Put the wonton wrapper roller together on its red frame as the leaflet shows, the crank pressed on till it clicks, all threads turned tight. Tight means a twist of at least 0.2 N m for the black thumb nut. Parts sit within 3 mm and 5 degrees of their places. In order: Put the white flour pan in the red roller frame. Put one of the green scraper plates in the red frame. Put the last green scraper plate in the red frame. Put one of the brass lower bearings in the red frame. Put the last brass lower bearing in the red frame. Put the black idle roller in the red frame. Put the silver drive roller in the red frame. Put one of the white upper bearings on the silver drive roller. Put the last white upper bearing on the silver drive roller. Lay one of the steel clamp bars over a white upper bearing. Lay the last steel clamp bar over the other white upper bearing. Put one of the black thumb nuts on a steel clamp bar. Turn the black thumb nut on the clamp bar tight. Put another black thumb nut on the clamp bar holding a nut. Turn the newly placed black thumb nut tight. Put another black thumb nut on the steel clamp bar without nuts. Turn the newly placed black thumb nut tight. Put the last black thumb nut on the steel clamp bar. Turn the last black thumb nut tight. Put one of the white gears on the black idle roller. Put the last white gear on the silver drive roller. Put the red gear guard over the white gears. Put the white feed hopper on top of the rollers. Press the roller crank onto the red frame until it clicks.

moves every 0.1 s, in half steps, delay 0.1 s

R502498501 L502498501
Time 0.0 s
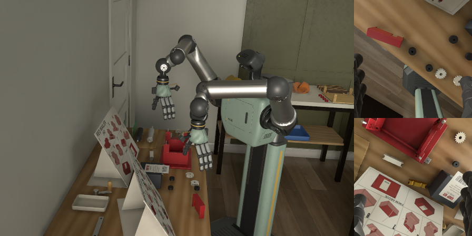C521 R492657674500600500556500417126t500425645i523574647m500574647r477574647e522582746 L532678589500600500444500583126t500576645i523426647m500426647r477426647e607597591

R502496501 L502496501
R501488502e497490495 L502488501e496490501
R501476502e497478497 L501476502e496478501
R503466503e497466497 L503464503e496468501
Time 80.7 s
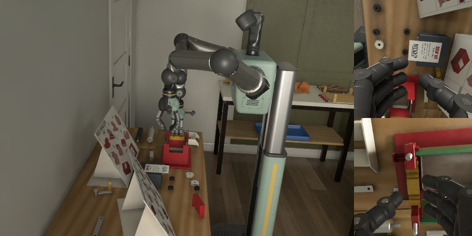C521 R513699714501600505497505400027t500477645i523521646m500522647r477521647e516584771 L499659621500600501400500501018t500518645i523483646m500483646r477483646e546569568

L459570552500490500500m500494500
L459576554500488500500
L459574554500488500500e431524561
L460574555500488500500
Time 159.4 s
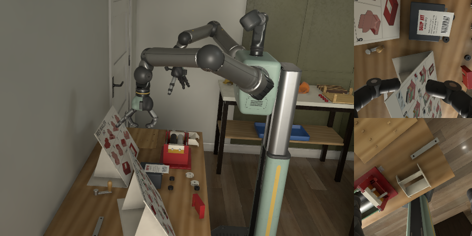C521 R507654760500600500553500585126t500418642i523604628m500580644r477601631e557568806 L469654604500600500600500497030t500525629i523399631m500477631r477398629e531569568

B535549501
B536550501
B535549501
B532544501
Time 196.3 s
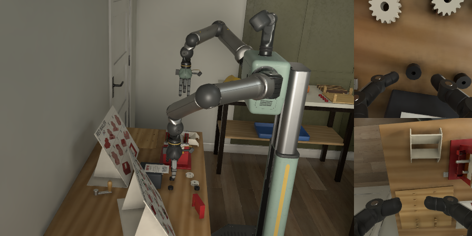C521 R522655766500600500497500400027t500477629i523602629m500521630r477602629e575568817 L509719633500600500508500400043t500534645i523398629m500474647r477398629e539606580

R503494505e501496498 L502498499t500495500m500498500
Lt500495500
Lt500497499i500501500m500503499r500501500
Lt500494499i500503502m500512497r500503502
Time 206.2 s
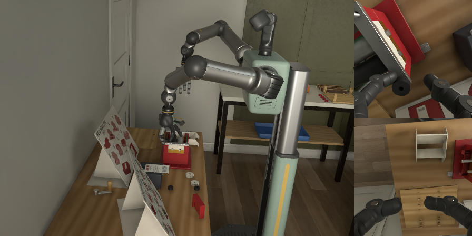C521 R522654768500600500497500400027t500477629i523602629m500521630r477602629e575567817 L502693669500600501442500419031t500524645i523404635m500475647r477403634e528585609

L513500548i500495496m500503499r500497497
L478498533i500496497m500499500r500496497e492500541
L463496533
L460498536
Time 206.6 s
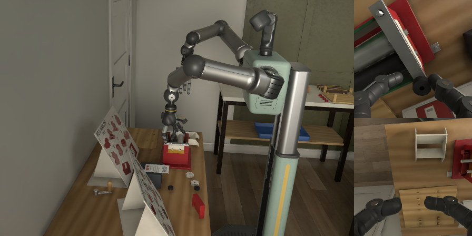C521 R522654767500600500497500400027t500477629i523602629m500521630r477602629e575567817 L499693677500600500442500418037t500532646i523399631m500478646r477399630e526585617

L459500498t500491498
L460498452t500492499
L491496445t500497500i500498498r500499499
L526498464t500500501
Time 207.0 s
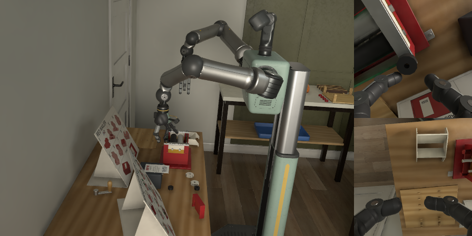C521 R522654768500600500497500400027t500477629i523602629m500521630r477602629e575567817 L494693671500600501442501419032t500524645i523400631m500474647r477398630e526585614

L539500468t500501500
L544502465i500497497
L545500503m500511498e501494502
L545498545m500510498
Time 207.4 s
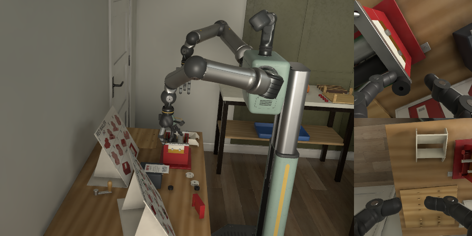C521 R522654767500600500497500400027t500477629i523602629m500521630r477602629e575567817 L503694670500600501442500419031t500525645i523400631m500476646r477398629e528584609

L513498548m500503500
L478500533m500499500
L463498533i500496497
L465498533t500494499
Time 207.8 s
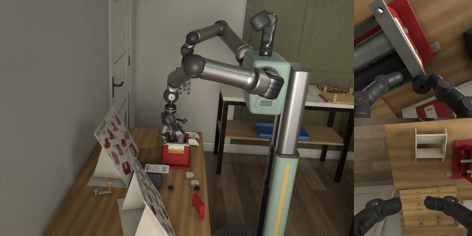C521 R522654767500600500497500400027t500477629i523602629m500521630r477602629e575567817 L500693676500600500442500418038t500532646i523399631m500477646r477398629e526585617

L459500496t500491499i500498498
L460498452t500492499
L489498447t500497500
L526498462t500500499
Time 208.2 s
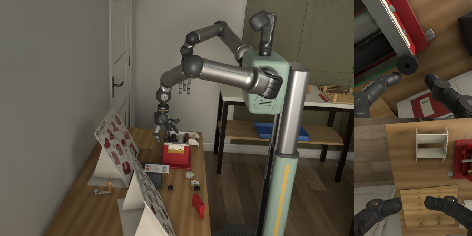C521 R522654768500600500497500400027t500477629i523602629m500521630r477602629e575567817 L493694672500600500442500419030t500524645i523397629m500476646r477398629e526586614

L539498468t500501500
L543502467m500507499e508492473
L545500503m500512499
L545500545m500511498
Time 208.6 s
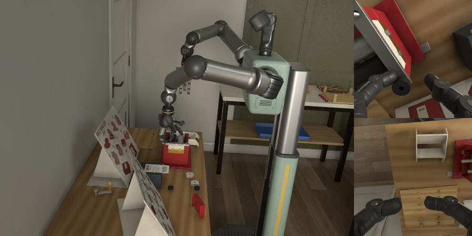C521 R522654768500600500497500400027t500477629i523602629m500521630r477602629e575567817 L502694669500600501442500419032t500525645i523397629m500475647r477398629e528584610

L515500548m500503500
L478498533m500499500
L463498533
L465498540t500494499
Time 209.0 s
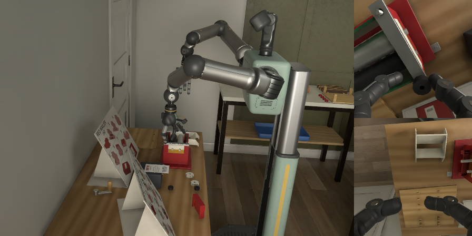C521 R522654767500600500497500400027t500477629i523602629m500521630r477602629e575567817 L500694676500600500442500418037t500532646i523397629m500478646r477398629e526585617

L485498529t500491498
Lt500491498
Lt500497499
L502498494t500500501
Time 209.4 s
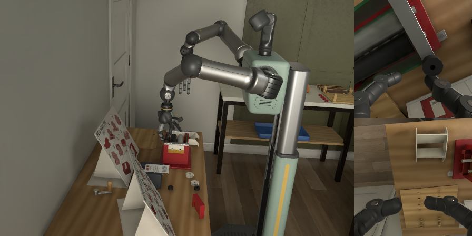C521 R522654769500600500497500400027t500477629i523602629m500521630r477602629e575567817 L498694681500600500442500419029t500524644i523397629m500477646r477398629e525586621

L497500489t500501500
L476500463
L462500440t500501500
L490498449e507492469
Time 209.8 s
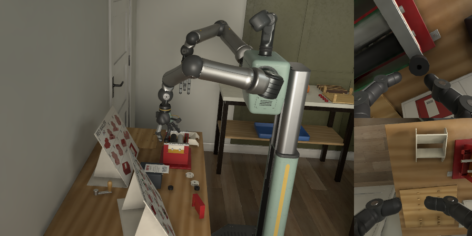C521 R522654768500600500497500400027t500477629i523602629m500521630r477602629e575567817 L493694673500600500442500419030t500525645i523397629m500477646r477398629e526586616

L526498468
L543498469
L548500464
L548500500m500511498
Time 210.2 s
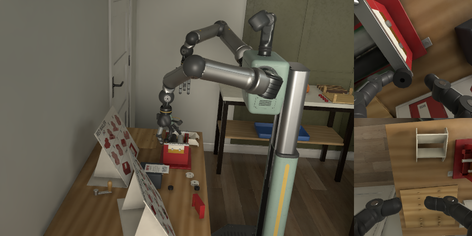C521 R522654769500600500497500400027t500477629i523602629m500521630r477602629e575567817 L499694668500600500442500419037t500525645i523397629m500470648r477398629e528584609

L546500543m500510498
L512500550m500503499
L477500535m500499500
L463498533
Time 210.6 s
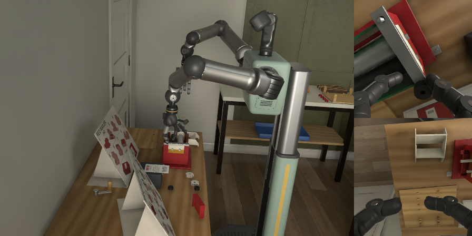C521 R522654767500600500497500400027t500477629i523602629m500521630r477602629e575567817 L501694675500600499443499418036t500531646i523397629m500478646r477398629e526585615

L462498535t500494499
L461498497t500491499
L460498452t500492499e504494478
L490498445t500498500
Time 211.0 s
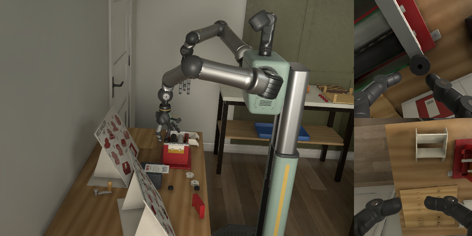C521 R522654769500600500497500400027t500477629i523602629m500521630r477602629e575567817 L493694674500600500442500419031t500525645i523397629m500477646r477398629e526586617

L526498464
L541498468t500501500
L544500465m500506499
L546500501m500511499
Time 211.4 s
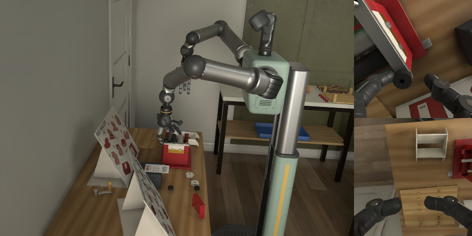C521 R522654768500600500497500400027t500477629i523602629m500521630r477602629e575567817 L499694668500600500442500419038t500525645i523397629m500470647r477398629e528584609

L546500543m500511499
L514500550m500503500
L479500535
L463498533m500498500
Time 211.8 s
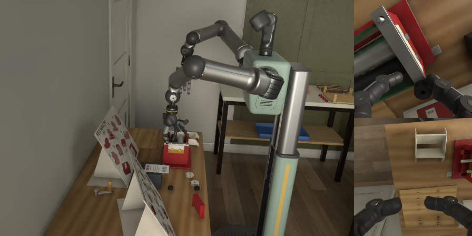C521 R522654768500600500497500400027t500477629i523602629m500521630r477602629e575567817 L503694674500600499443499418035t500530646i523397629m500478647r477398629e526585615

L462498535t500494499
L459498496t500491498e498500512
L460498452t500492498e504494478
L491498447t500498499
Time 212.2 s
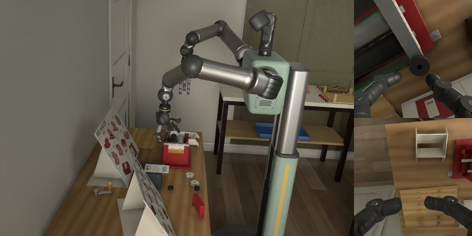C521 R522654769500600500497500400027t500477629i523602629m500521630r477602629e575567817 L493694673500600500442500419030t500524644i523397629m500477647r477398629e526585617

L526498462
L539498468t500501501
L542500465
L545500503m500511498
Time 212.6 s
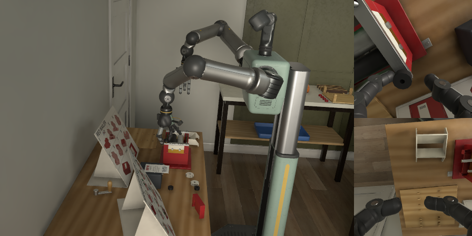C521 R522654768500600500497500400027t500477629i523602629m500521630r477602629e575567817 L499694668500600501442500419038t500525645i523397629m500470648r477398629e528584609

L545500545m500510498
L515500548m500503500
L479498533m500499500
L463498533t500498499
